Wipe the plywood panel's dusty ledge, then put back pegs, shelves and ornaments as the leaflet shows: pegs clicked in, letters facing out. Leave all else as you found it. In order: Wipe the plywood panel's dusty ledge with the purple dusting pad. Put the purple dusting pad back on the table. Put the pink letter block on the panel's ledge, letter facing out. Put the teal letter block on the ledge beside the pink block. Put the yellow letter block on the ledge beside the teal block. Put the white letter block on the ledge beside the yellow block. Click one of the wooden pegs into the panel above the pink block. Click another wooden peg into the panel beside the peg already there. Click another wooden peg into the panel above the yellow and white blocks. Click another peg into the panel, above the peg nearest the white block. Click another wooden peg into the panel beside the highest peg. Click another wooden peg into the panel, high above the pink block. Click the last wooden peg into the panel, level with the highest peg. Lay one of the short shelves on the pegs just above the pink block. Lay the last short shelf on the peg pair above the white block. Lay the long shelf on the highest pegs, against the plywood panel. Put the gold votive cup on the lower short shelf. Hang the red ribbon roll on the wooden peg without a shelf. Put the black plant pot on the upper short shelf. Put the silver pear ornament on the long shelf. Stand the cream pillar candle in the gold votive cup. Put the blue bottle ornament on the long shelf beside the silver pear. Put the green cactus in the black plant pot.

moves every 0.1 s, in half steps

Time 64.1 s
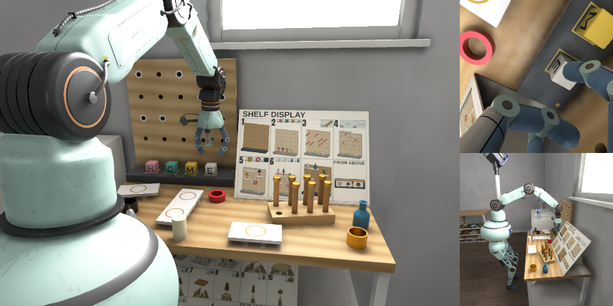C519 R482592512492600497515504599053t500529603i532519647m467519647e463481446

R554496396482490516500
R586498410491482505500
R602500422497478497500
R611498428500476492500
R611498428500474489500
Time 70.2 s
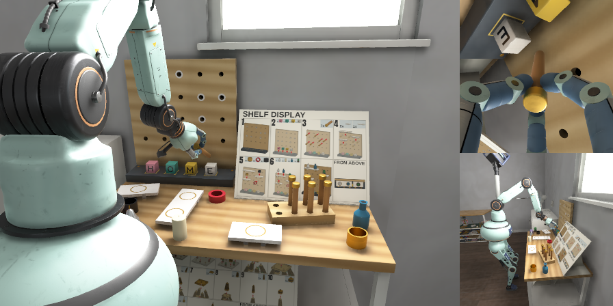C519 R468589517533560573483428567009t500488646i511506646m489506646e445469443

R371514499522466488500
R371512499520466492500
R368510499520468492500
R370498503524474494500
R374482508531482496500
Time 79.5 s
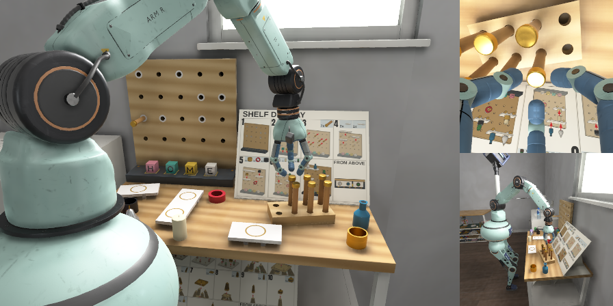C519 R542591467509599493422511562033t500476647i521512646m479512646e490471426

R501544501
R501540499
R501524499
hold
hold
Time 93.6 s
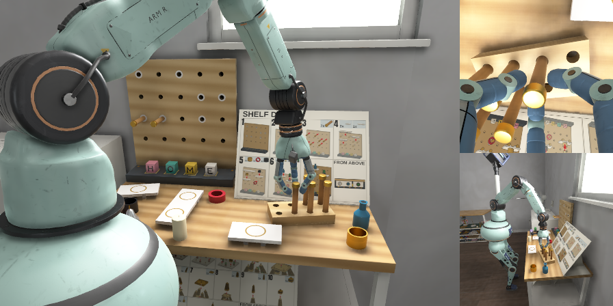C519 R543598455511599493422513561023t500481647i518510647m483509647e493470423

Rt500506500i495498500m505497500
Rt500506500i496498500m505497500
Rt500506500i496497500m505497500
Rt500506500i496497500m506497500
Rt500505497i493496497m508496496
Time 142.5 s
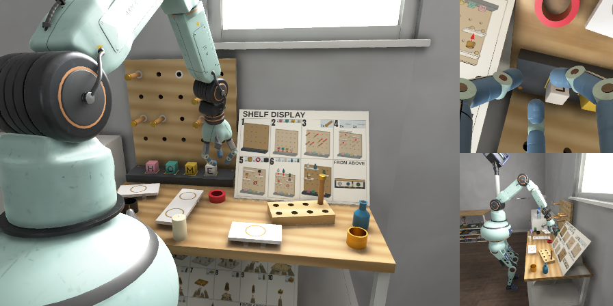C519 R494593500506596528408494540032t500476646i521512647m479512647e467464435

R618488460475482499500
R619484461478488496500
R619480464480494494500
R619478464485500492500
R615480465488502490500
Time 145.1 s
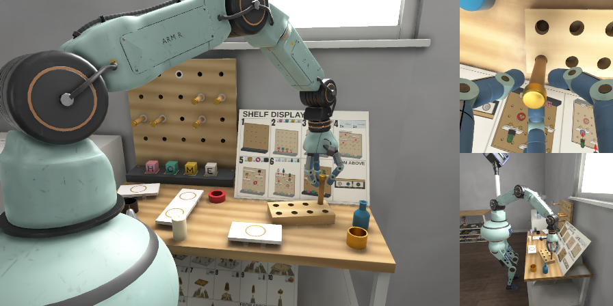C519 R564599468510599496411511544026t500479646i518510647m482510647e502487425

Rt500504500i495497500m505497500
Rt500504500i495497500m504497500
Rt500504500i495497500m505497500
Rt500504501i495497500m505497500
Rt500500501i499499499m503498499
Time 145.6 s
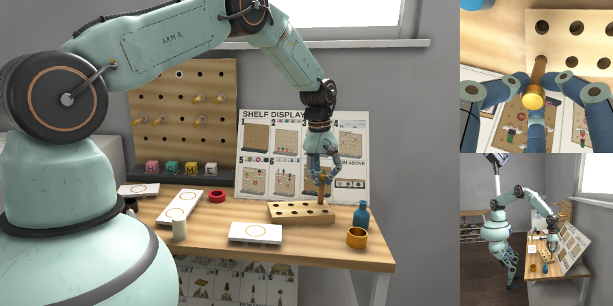C519 R564599468510599496411511544014t500484647i512507648m488507647e502487425

Rt500509495i487493492m512493492
Rt500519488i476486482m523486482
Rt500526483i468482474m530483475
Ri469483475
R500488500t500524485
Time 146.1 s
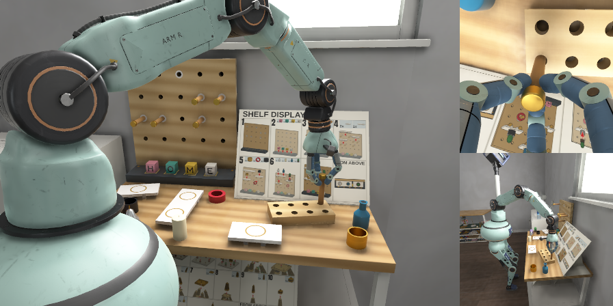C519 R564599468510599496411511544009t500486646i510506646m490506646e502487425

R500470500i470483476
R496452501
R491442505501500501500
R463448515503500506500
R421468532504502510500
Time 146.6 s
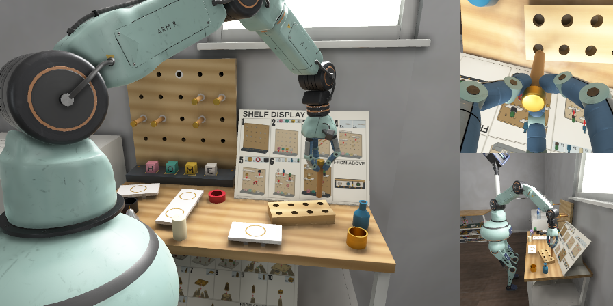C519 R561587469509600497411509545009t500486646i510506646m490506646e499479424

R391488544505504514500
R378500545506504516500
R377506537506504516500
R376508533506506516500
R374510529506506516500
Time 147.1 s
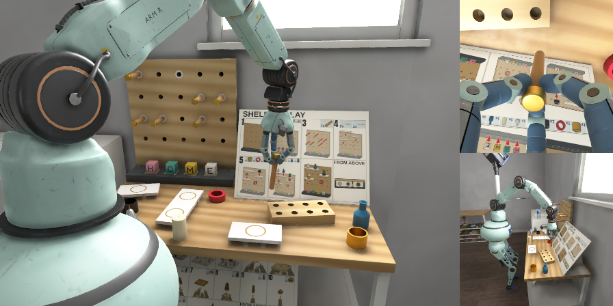C519 R529586480496600503413495548009t500486646i510506646m490506646e486469428

R371508529507508513500
R373508533512510508500
R377508540518512499500
R398504548526516490500i471482476
R429496552533516480500
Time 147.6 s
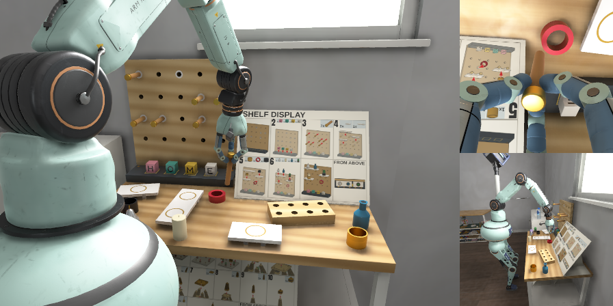C519 R496588491496598517418487556009t500486646i510506646m490506646e471461431

R455486552539518475500
R477476549539518472500
R490464545542518469500
R494454538542518469500
R496444528541516468500
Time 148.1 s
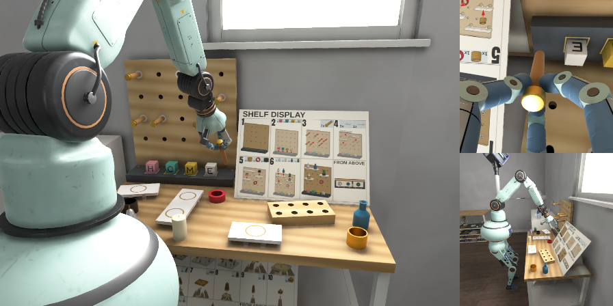C519 R490581504525583550424485563009t500486646i510506646m490506646e459455430

R494440517542514466500
R484438506541508468500
R469438499538500468500
R444436495538488468500
R415438497535476470500
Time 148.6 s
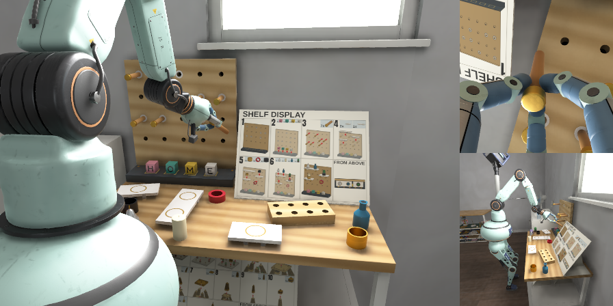C519 R484563507546549574421484559009t500486646i510506646m490506646e449451429

R397448503529466476500
R395460513522462482500
R394460524519460485500t500524485m528483477
R395450534522460485500
R419434536526468487500
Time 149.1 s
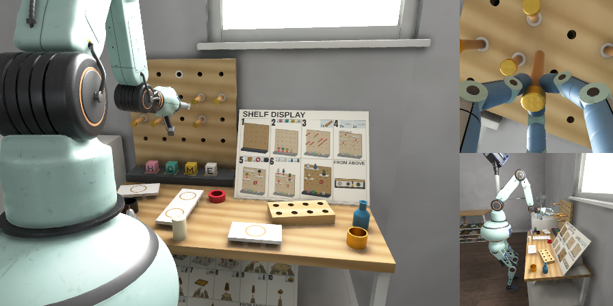C519 R455549511524524594404490527009t500486646i510506646m490506646e440450428

R455418536530484488500
R486420529529496493500
R502436520523502495500
R507460510514504498500
R506484503507502499500
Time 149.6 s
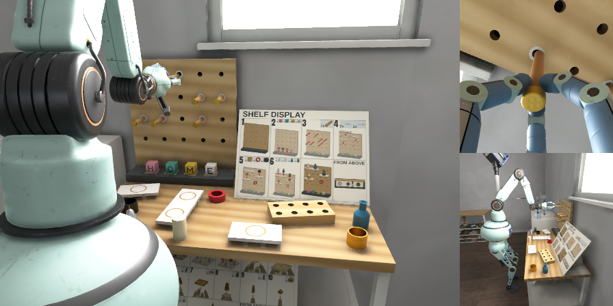C519 R450530518520502598402491520009t500486646i510506646m490506646e438448426

hold
hold
hold
R500502503501502501500
R500502508
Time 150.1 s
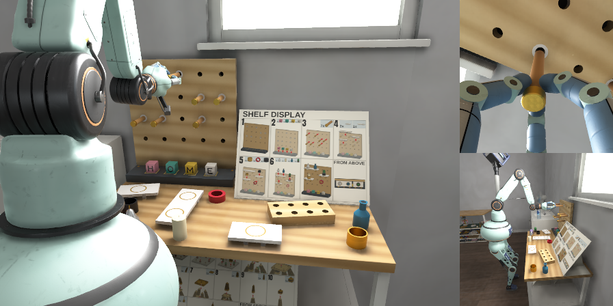C519 R450530518521500598403490521009t500486646i510506646m490506646e438448426

R500502511501502499500
R500502511501504499500
R500502511
R500500511
R501500510
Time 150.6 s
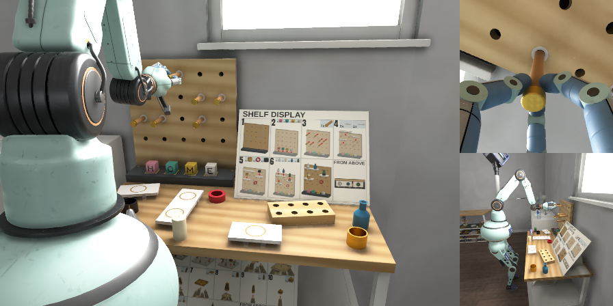C519 R450530522523499597403491523009t500486646i510506646m490506646e438450428

R502500511
R502500511
R502498511
R502498511
R502500511
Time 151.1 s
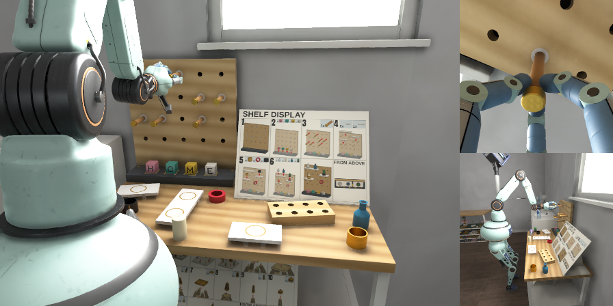C519 R451530524523499597403491523009t500486646i510506646m490506645e438451429

R502502514
R502502517
R502500514t500524484i472481476m528483478
R504500516
R503500519
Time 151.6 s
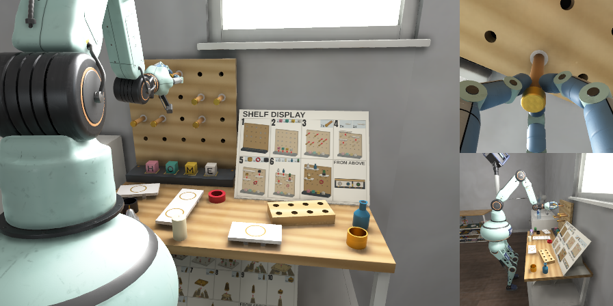C519 R451530526523499597403491523009t500486645i510505645m490506645e438451430

R503500521
R505502523
R505502523
R503500521
R501502504t500523486i470483476m529484476
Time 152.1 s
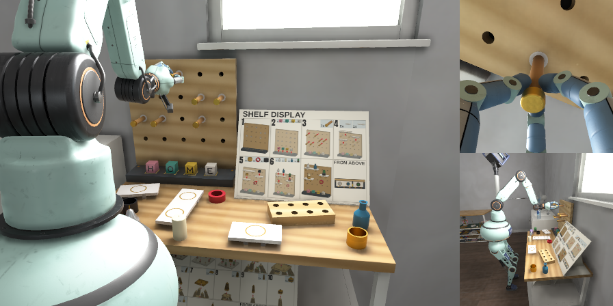C519 R451530528523499597403491523009t500486645i510505645m490506645e438452430

hold
hold
hold
hold
hold
R500498500
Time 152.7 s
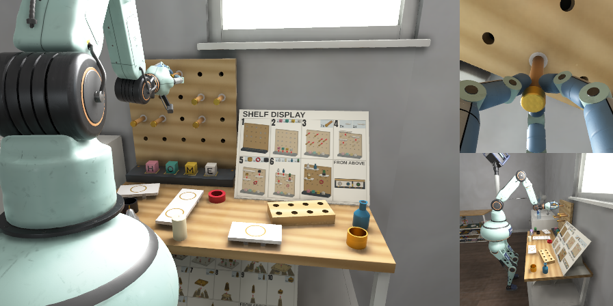C519 R451530528523499597403491523009t500486645i510505645m490506645e438452430

R500498494
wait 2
Rt500518490i476486483m523487484
Rt500506497i491495495m508495495
Rt500499500i501500500m499500500
Rt500497500i502501500m498502500
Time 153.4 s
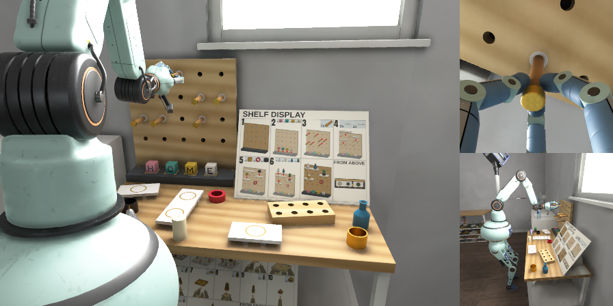C519 R451530527523499597403491523012t500484646i511506646m489506646e438452430

Rt500496500i504502500m496502500
Rt500491500i509506500m491505500
Rt500493501
Rt500497501i506504500
R500500497
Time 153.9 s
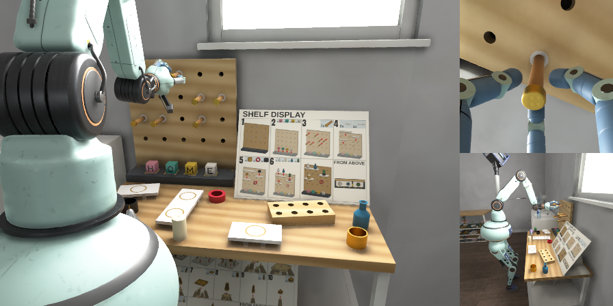C519 R451530527523499597403491523031t500476646i520512646m480511646e438451430

R495500480
R493502460
R498508448498500504500t500499500
R511518444495500507500
R542544454489502518500
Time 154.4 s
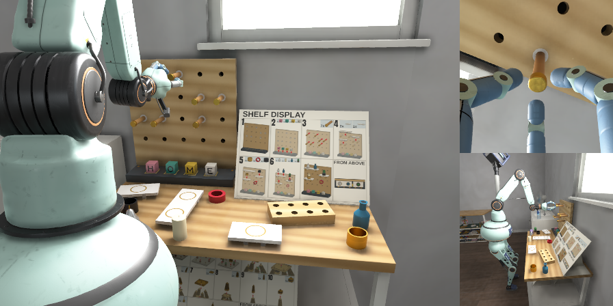C519 R451532516523502597403489523033t500476647i521512646m479512646e438449427

R574572462482504528500
R588584465477504534500
R588584463477506534500
R587582455477510534500
R583580448476512536500
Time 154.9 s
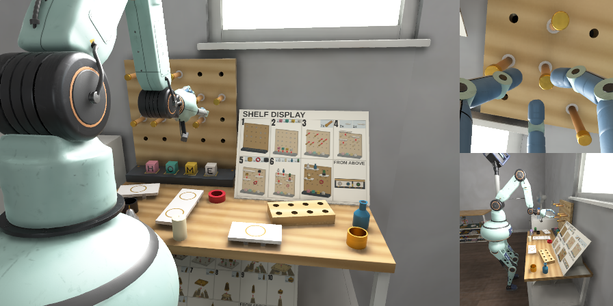C519 R473554506524527593412466532033t500476647i521512646m479512646e453452429

R582580441476514536500
R579578435476516536500
R575576428476518536500
R570572422477520534500
R564570413477522534500
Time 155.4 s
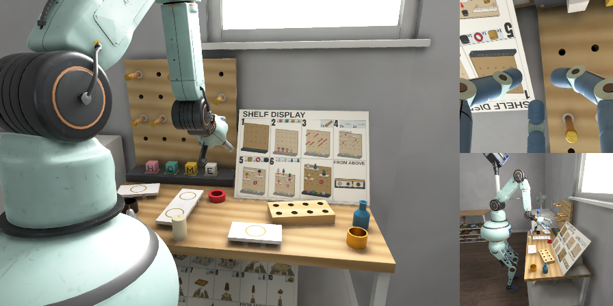C519 R494576487524553581433448553033t500476647i521512646m479512646e470456427

R560568409477524534500
R553562405477526534500
R548562399477528534500
R542556396479528533500
R536556391479528533500
